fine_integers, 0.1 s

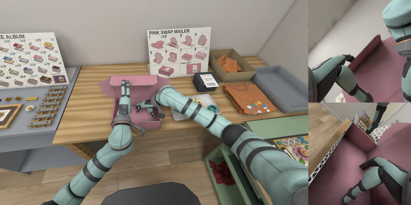R 520 -28 792, 2 4 -100, 46 89 4, 81, tips 15 -11 103, 18 88 105, 3 89 105. L 519 42 942, 90 -7 -44, -44 3 -90, 81, tips 13 31 89, 18 -104 94, 3 -110 91. Base. Head -8 43. Camera 143 -11 1350, 62 -10 -78, -14 -99 2
52007,-2849,79209,7364,30400,661,8060,1470,-1074,10287,1754,8774,10471,347,8888,10488,51871,4205,94153,-14862,16040,-10060,8060,1332,3116,8880,1754,-10433,9364,308,-10988,9119,0,0,0,-1401,7525

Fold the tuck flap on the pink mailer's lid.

52046,-3035,78445,7315,30422,743,8060,1285,-869,10401,1744,8756,10498,313,8934,10515,51622,4252,93162,-15923,17218,-8900,8060,1293,3133,8922,1752,-10078,9617,322,-11012,9089,0,7,4,-1395,7529
